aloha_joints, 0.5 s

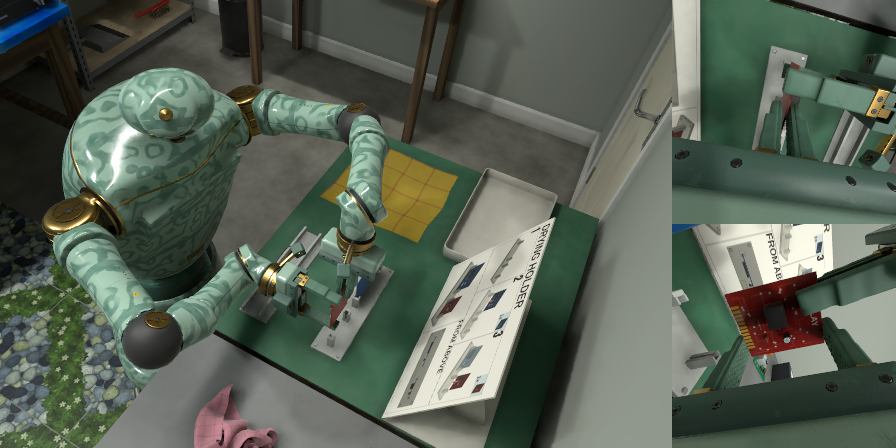R joints 118 20 -116 126 38 -123 65, 613 -39 121, 99 11 0, 0 0 100, 79. L joints 129 9 -89 70 -109 111 123, 611 -2 154, 3 -14 -99, -99 -13 -1, 7. Torso joints 117. Base. Camera 911 -545 1042, -35 56 -75, 81 58 6
[2.247, 0.164, -1.555, 1.220, -1.896, 1.944, 2.151, 0.07, 2.065, 0.348, -2.018, 2.196, 0.664, -2.147, 1.143, 0.72, 0.117, 0.000, 0.000, 0.000]

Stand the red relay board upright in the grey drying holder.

[2.248, 0.165, -1.555, 1.220, -1.896, 1.945, 2.151, 0.00, 2.060, 0.345, -2.015, 2.193, 0.667, -2.152, 1.144, 0.93, 0.117, 0.000, 0.000, 0.000]
